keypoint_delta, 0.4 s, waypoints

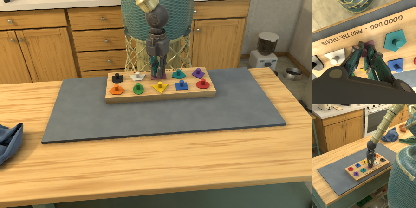R -5 574 995, 0 100 0, 87 0 -49, 14. Base. Camera 645, -1 60 80, 100 2 0

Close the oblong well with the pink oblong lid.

R500502500503501497496501502 B500500500
